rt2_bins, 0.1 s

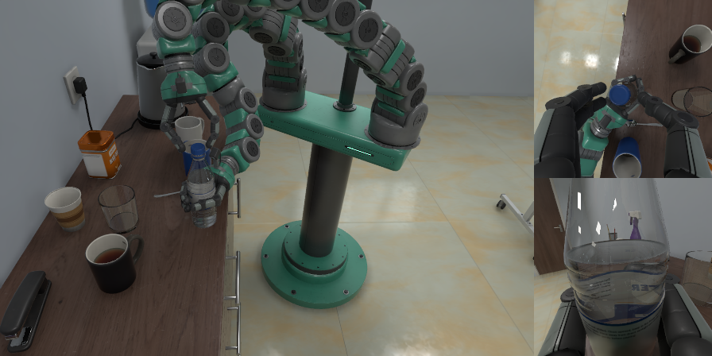R 746 -56 89, 99 12 0, 12 -99 0, 0, tips 0 -10 143, 12 6 144, -12 6 144. L 701 -69 225, 26 38 -89, 66 -74 -13, 43, tips 0 29 146, 12 -31 147, -12 -31 146. Camera 1179 397 635, -68 -40 -61, -53 85 4

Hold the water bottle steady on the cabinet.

0 128 128 128 128 128 128 255 128 128 128 128 128 128 128 128 128 128 129 128 121 131 132 171 128 128 128 128 129 128 128 128 128
